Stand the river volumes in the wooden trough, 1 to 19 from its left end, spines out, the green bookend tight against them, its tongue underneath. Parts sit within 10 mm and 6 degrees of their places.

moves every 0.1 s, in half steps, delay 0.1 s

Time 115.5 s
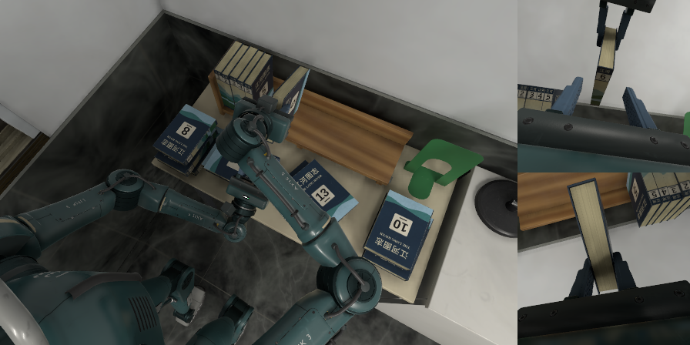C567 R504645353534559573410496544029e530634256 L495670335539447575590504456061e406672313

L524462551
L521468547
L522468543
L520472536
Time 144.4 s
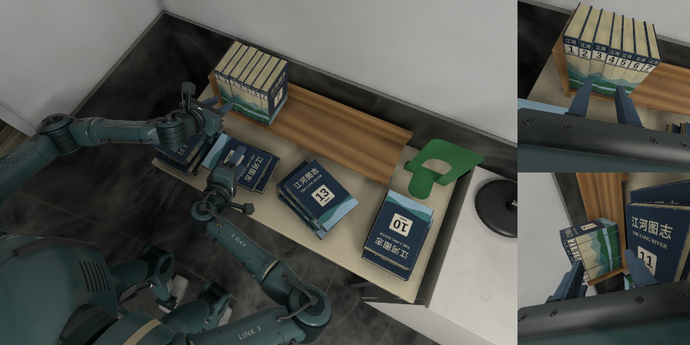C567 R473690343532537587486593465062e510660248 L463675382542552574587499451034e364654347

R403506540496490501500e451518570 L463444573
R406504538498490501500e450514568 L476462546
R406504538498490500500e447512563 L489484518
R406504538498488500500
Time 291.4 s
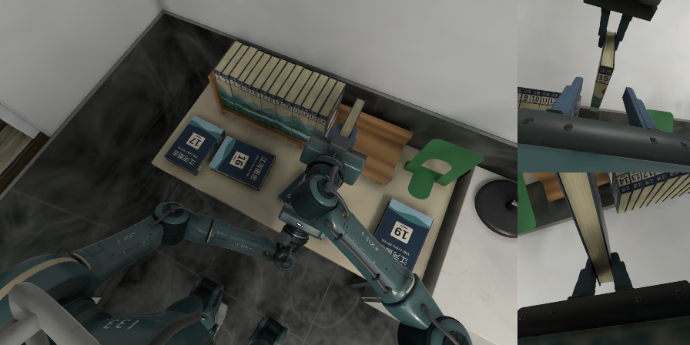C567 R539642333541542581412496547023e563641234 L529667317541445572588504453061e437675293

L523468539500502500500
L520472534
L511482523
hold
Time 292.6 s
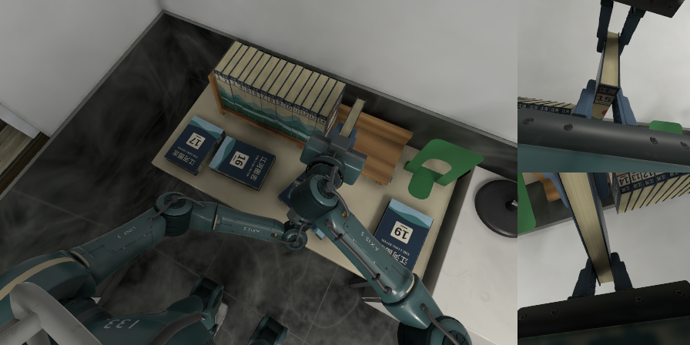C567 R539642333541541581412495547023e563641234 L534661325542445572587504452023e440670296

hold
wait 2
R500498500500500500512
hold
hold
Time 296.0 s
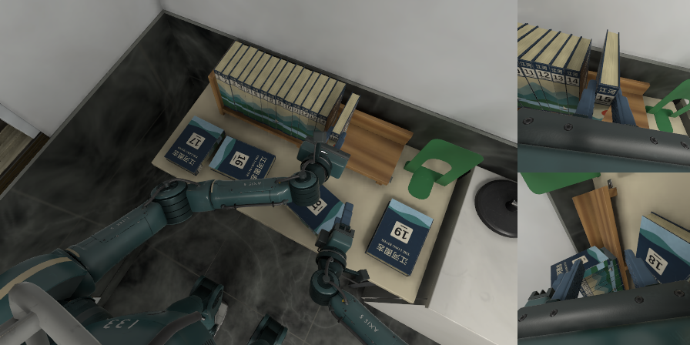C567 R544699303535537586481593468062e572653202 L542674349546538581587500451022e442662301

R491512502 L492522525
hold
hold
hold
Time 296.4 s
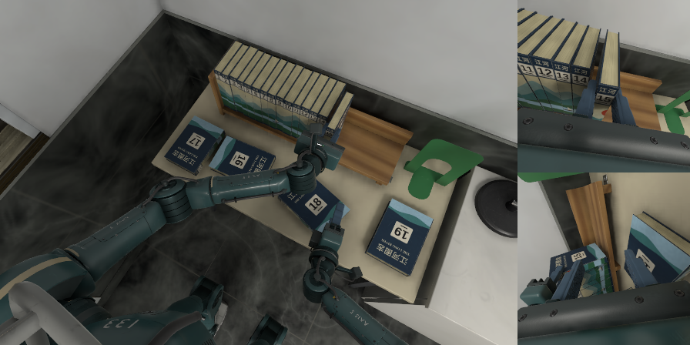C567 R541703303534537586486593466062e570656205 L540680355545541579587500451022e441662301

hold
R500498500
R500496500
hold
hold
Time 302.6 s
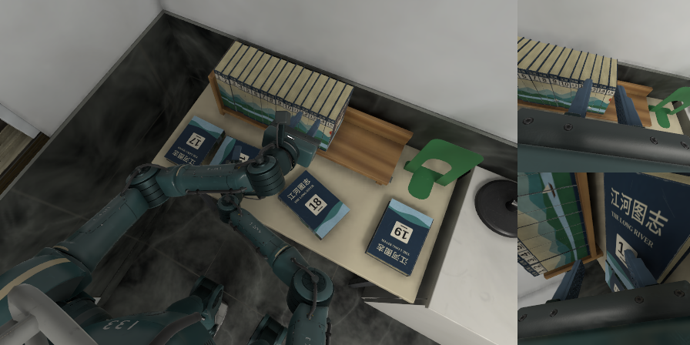C567 R472716354504542591498591458061e517667252 L521653346545540580587500451034e428660310

R475506450
R467506436
R467506436
R467506434
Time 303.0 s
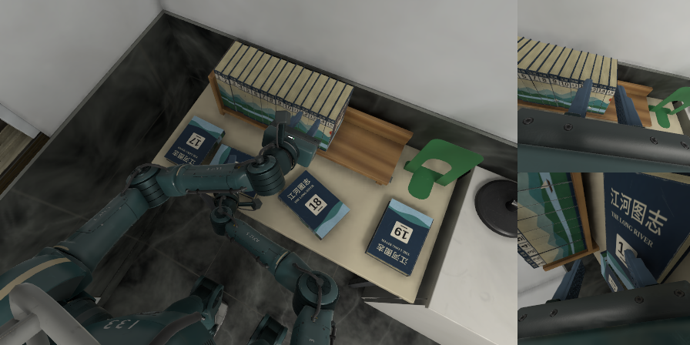C567 R466716343504541591498591459061e520670250 L521653346545541580587500451034e428660310

R469506434
R467506436e504514484
R470504441e501512488
R479490460e505504495
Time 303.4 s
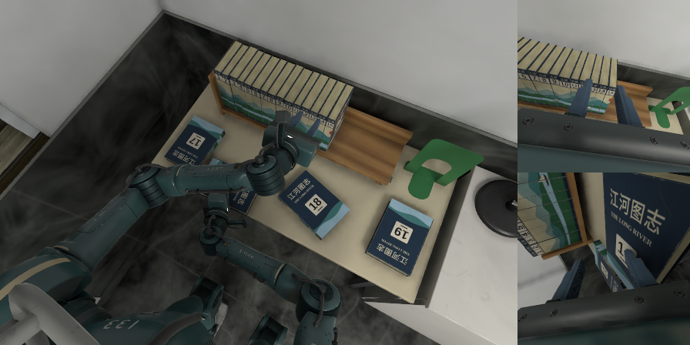C567 R460715330504541591498591459061e521673246 L521653346545540580587500451034e428659310

R492476475
R502474459
R507486425
R509494405
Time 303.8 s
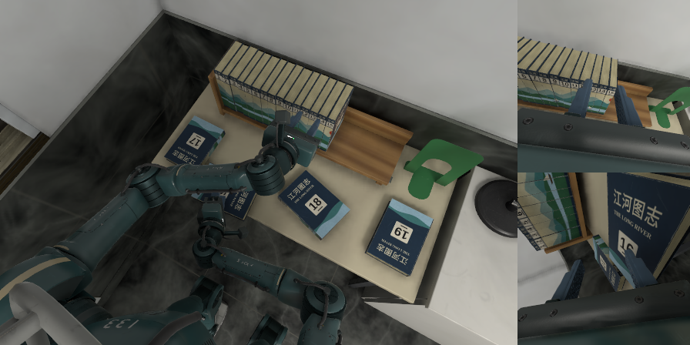C567 R459712323504542591498591458062e524673245 L521653346545541580587500451034e428660310

R508496411
R504498443e517506484
Re505500497
hold
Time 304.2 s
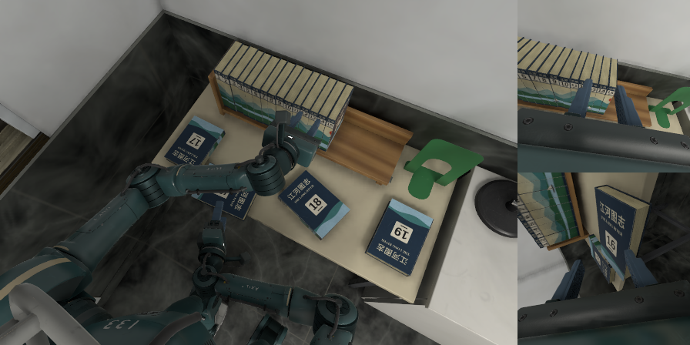C567 R460711308503542591498591458062e530676239 L521653346545541580587500451034e428660310

hold
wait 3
R500502500
hold
hold
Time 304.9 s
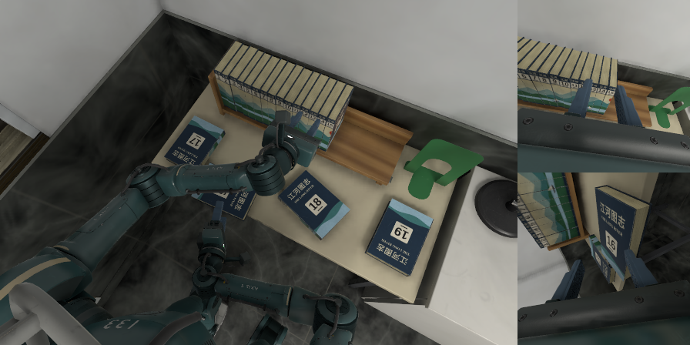C567 R460711308504542591498591458062e530676239 L521653346545541580587500451034e428660310

hold
R503518497513500499500
R503538495525500498500
R504550491530498497500
R502546490532496498500
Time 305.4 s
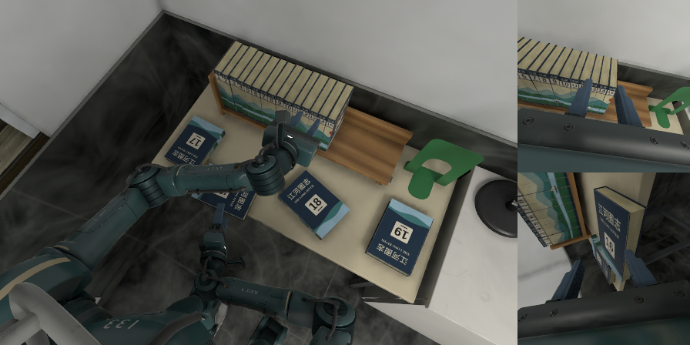C567 R461716308504532595499595468062e528680236 L521653346545541580587500451034e428660310

R502546490531498500500
R501542494527498499500
R501528511517498498500
R501510529
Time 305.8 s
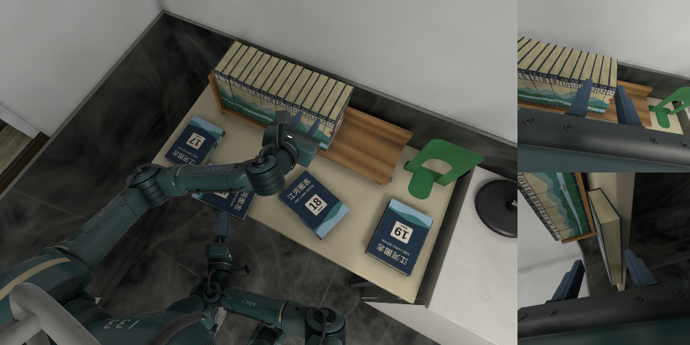C567 R461724306503514599500599486062e525684232 L521653346545541580587500451034e428660310

R500502539
R502500542e486488521
R502502542e486488521
R500500539e487490519
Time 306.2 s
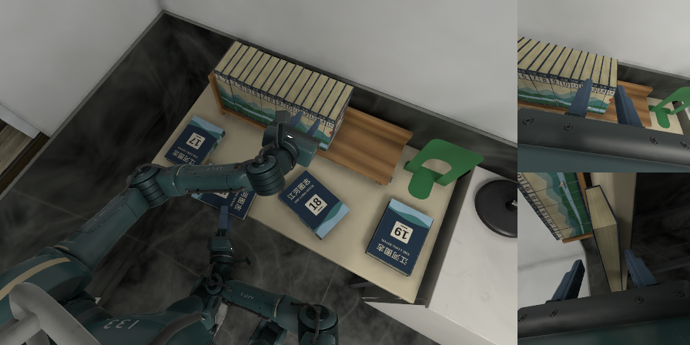C567 R462726313502511599500599489062e522684235 L521653346545541580587500451034e428660310

R500500525
hold
R501500502500500500460
R501500502502500500460
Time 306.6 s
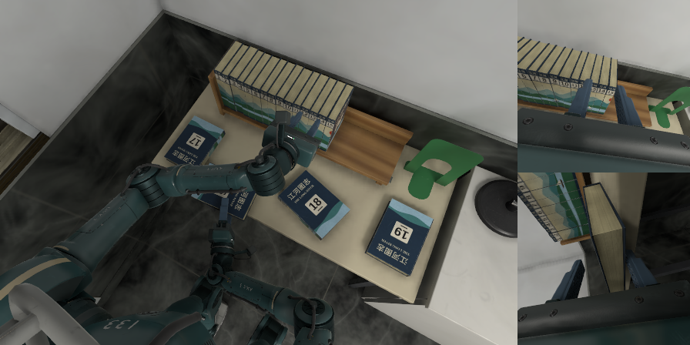C567 R462726318502511599501599489060e520682237 L521653346545541580587500451034e428660310

R501498502502500500460
R501494504502500500460
R501494504500500500462
hold
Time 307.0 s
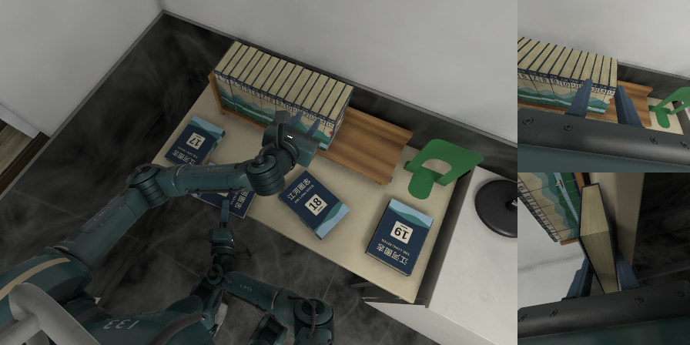C567 R462727318502511599500599489030e520682237 L521653346545541580587500451034e428660310

hold
R501500502500500498500
hold
hold
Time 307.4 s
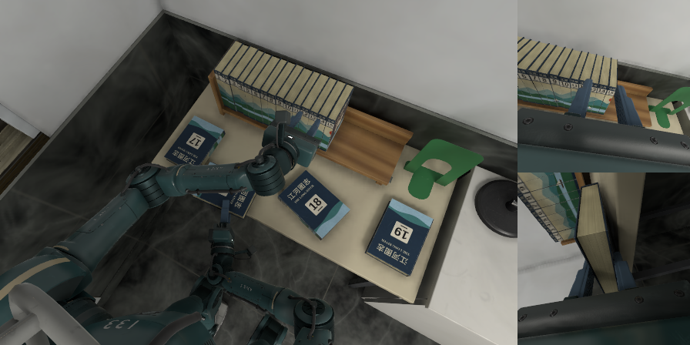C567 R461726318502510599499599490029e520682237 L521653346545541580587500451034e428660310

R504476509
R511452521500500498500
R526440546509500496500
R538444561520498493500
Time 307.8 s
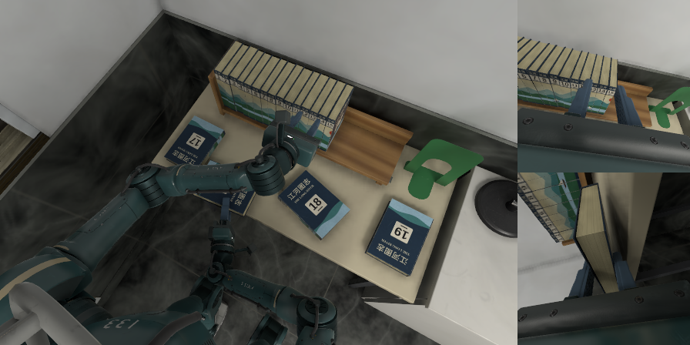C567 R463720321502511599500599489029e523679239 L521653346545541580587500451034e428660310

R548448547524498479500e523468522
R552454515519496466500
R552458488516496454500
R553456476513496448500
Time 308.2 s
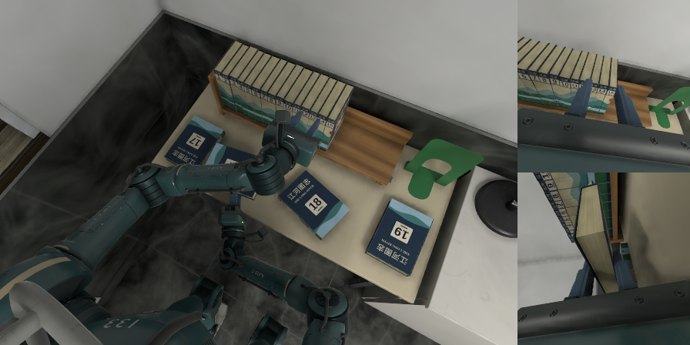C567 R473711329500498600518598502029e531673242 L521653346545541580587500451034e428660310

R552458474514496446500 L500500500
R552458472514494444500
R552460472514494446500e559450494
R552460472512496445500e555446493 L499492498504504501527
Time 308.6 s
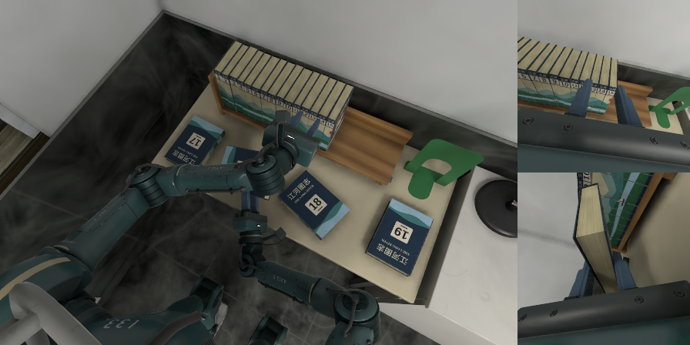C567 R482704324494492599550586510029e541666241 L521653346545541580587500451034e428660310

R552464474512496445500e554454483 L491458485516518504500
R552468472514496446500e556468465 L485420471531534508500
R552472472514494446500e555478452 L481404460539542510500
R552474472514496446500e552476449 L482412458541544510500
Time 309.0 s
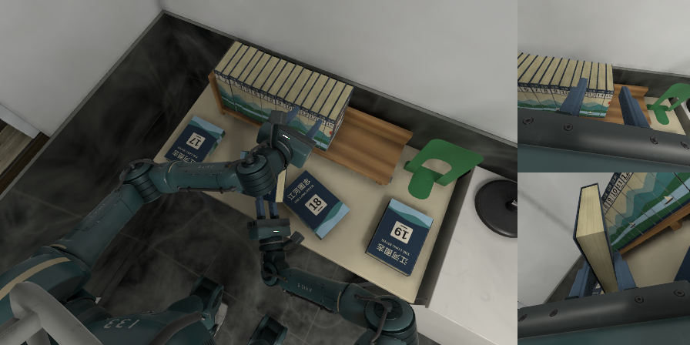C567 R495696317485488598582554519029e557655234 L519642343556531577578512438058e420655315

R552476472514496446500e549476446 L482434458541544510500
R551482472512496445500e544482441 L482462458538544512500
R552482472514496446500e542480439 L480492458538544512500
R552484472514494446500e536472447 L480518456541546510500
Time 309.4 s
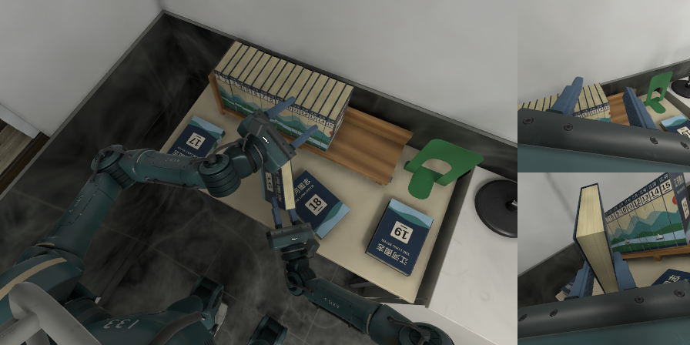C567 R506692311476489596595516526029e567650222 L515631334577517562554537424061e404650320

R551486472513494448500e535470445 L480546456541546510500
R552486472511496447500e531474444 L478564455540544512500e411490494
R553488470511496447500e526480437 L478574455540544512500e417480493
R552486472514496446500e523476440 L477576453540546512500e429470494
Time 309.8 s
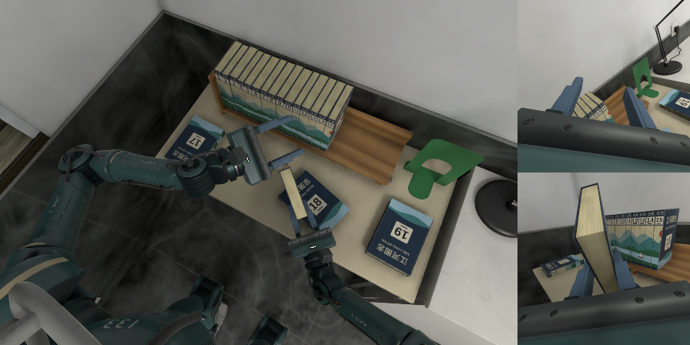C567 R515690306468492595594481530029e572645213 L511639326591509541528559424061e390650319

R554486472514496446500 L477580453538546512500e443468496
R552488472514496446500e515472448 L476580455538544512500e458476496
R552486472513496448500e512476443 L474580454538544512500e469490492
R553488470513496448500e509476447 L474582454540546512500
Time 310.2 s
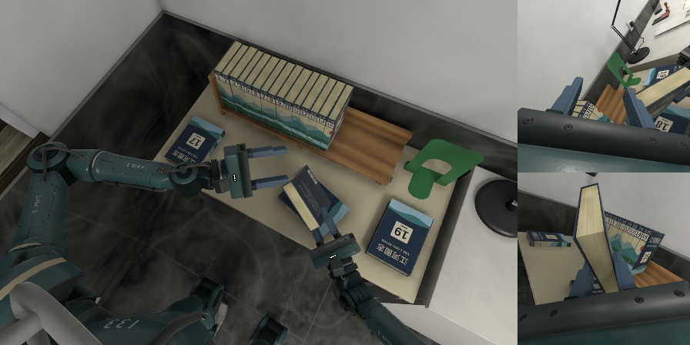C567 R527688299462499592574440530029e577638198 L506657315599509510498582443061e376645317

R554486472513494448500 L476582455538544512500
R554488472512494445500e504476450 L482580456536540511500e497528489
R556488473512496445500e502482445 L512566460529532509500e527526501
R550488473513496450500 L542550465517522506500e553520511
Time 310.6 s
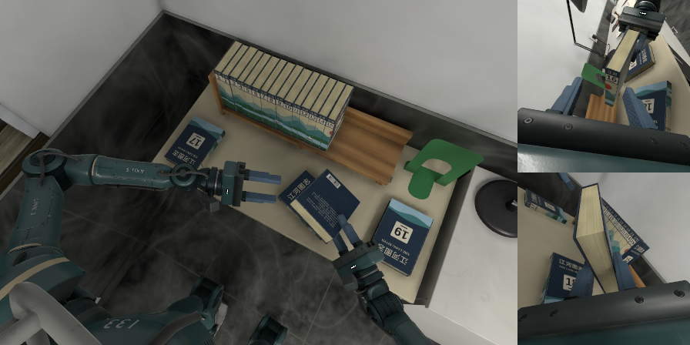C567 R537686294459507591548417528029e578633190 L502671307598516486480592467061e374648315

R533492484510498469500 L538528479507510504500e545508511
R512496493505500489500 L514508493e517502504
L498498500502500500500
L498498500
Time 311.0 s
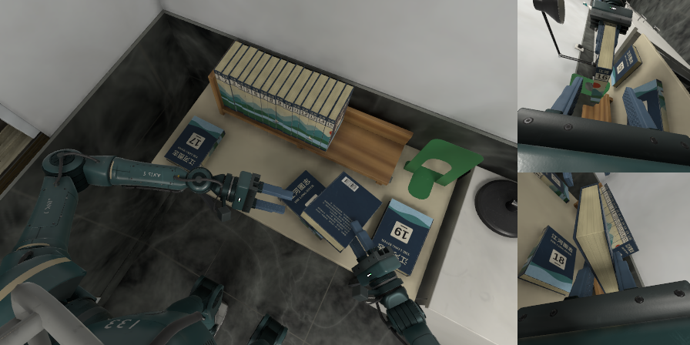C567 R545685290460513591525406524029e578631183 L508678302595521478474594477061e382651317

R500496500503500503500
hold
hold
R500498500 L528504495496502499500
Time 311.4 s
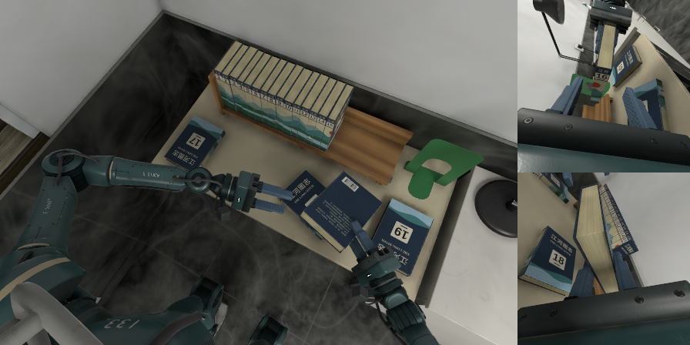C567 R545685290460512591526406524029e578631183 L508678302595521478474594477061e382651317

L558508490494504499500
L570512485
R500498500 L561510487
L555510487
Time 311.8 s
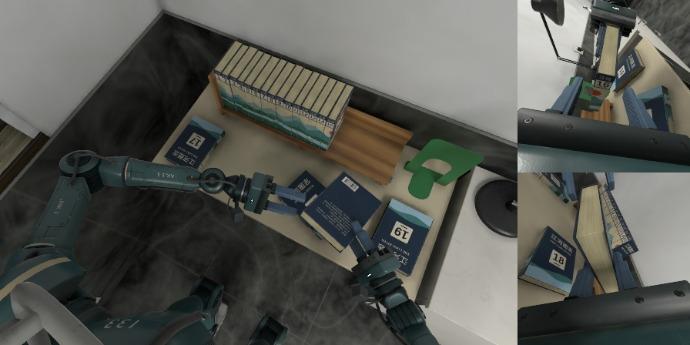C567 R545685290460512591526406524029e578631184 L519680300595520476474593476061e394655318

L549510488
R500498500504500501500 L531506491
hold
hold
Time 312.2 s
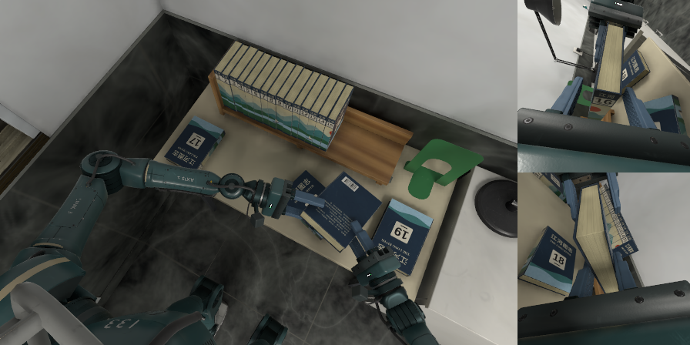C567 R545685290460511591526406523029e578631184 L527681298595520476474593476061e401656318

L498500500500500500460
R500496500 L500500500500500500460
L500500500500500500460
hold
hold
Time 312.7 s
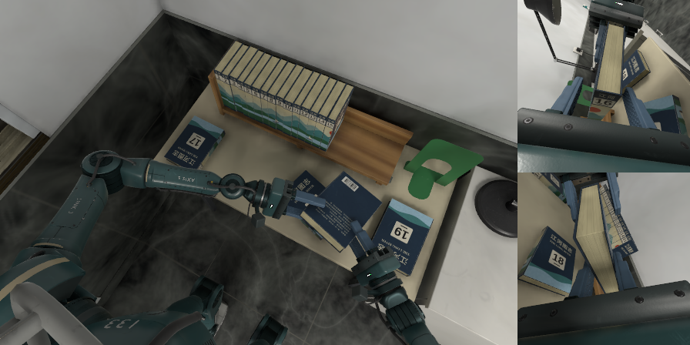C567 R545685290460511591526406523029e578631184 L527681298595520476474593476057e401656318

L498500500500500500460
L498500500500500500460
L500500500500500500460
hold
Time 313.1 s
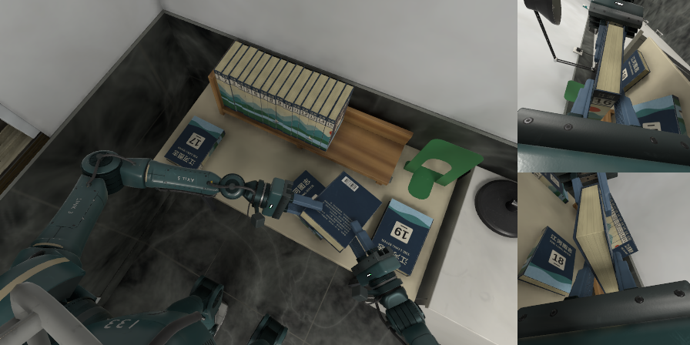C567 R545685290460511591526406523029e578631184 L527681298595520476474593476029e401656318

hold
hold
hold
R498498500500500500512
hold
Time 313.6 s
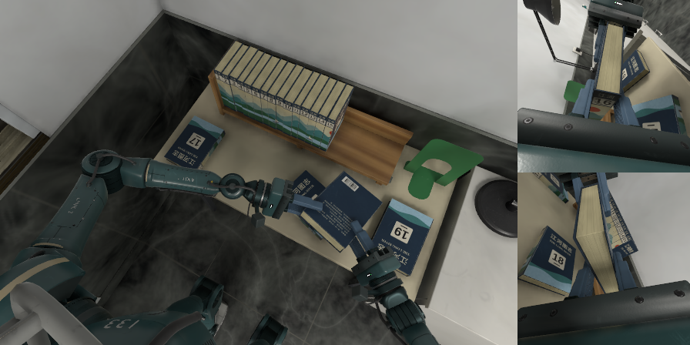C567 R545685290460511591526406523030e578631184 L527682298595520476474593476029e401655318

hold
hold
R506500485500500500521
R516498463
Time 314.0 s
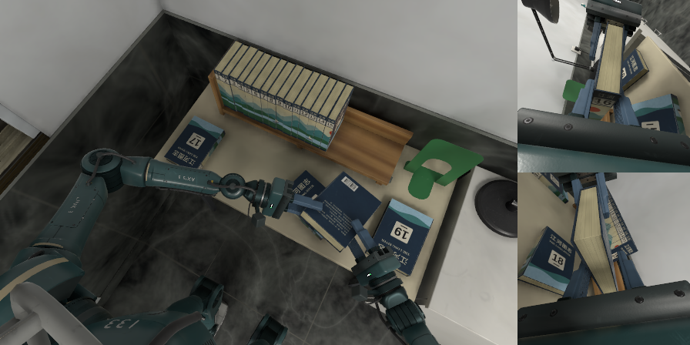C567 R545685290460511591526406523041e578631183 L527682298595521476473593475029e402655318

R524494444
R526492438e489492439
R520494453e489496452
R510498476e494500476
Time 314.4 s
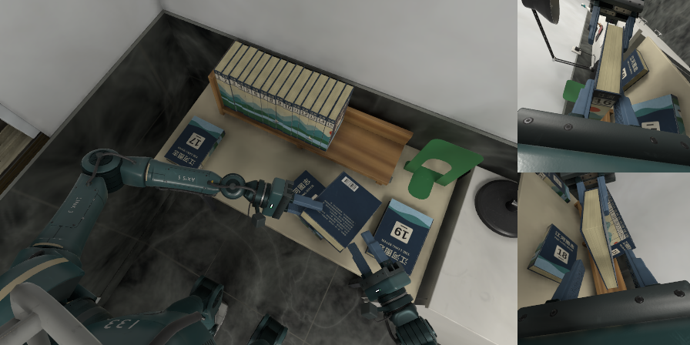C567 R549683281460511591526406523062e577629174 L527682298595521476473593476029e402655318

hold
hold
hold
hold
hold
